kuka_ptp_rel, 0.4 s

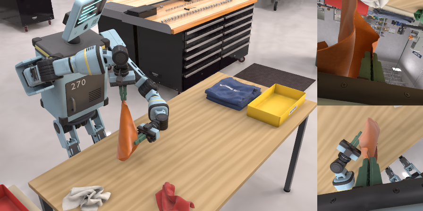R joints 127 14 -99 67 -65 98 86, 518 -77 415, -1 0 -100, -54 -84 1, 3. L joints 61 13 -57 59 137 -50 -94, 559 -60 173, 9 -100 -4, 100 9 0, 2. Torso joints 504. Base. Camera 1553 -888 1138, -61 61 -51, 72 70 -2

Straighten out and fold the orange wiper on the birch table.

R: PTP_REL {A1 -0.99, A2 -0.13, A3 1.41, A4 -0.30, A5 -1.36, A6 0.70, A7 -12.18}
R: GRIP(5.2)
L: PTP_REL {A1 2.47, A2 6.03, A3 -3.29, A4 6.74, A5 -3.55, A6 1.08, A7 7.83}
L: GRIP(0.0)
